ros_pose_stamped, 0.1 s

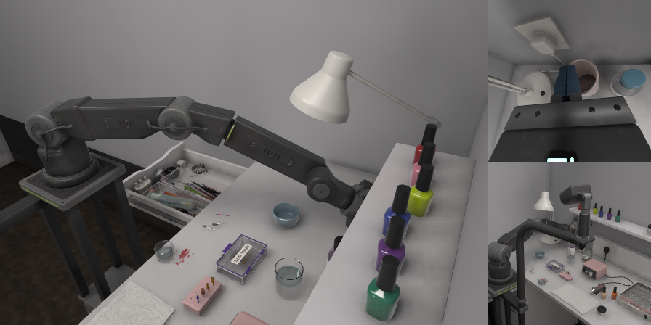R 747 239 140, 82 32 -47, 24 -95 -22, 0. Camera 808 -392 670, -48 69 -54, 84 54 -5
pose: {position: {x: 0.7469, y: 0.2394, z: 0.1398}, orientation: {x: -0.855, y: -0.053, z: -0.492, w: 0.157}}
gripper: {position: 0.0004}

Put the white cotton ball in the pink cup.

pose: {position: {x: 0.7515, y: 0.2330, z: 0.1398}, orientation: {x: -0.854, y: -0.064, z: -0.494, w: 0.149}}
gripper: {position: 0.0015}
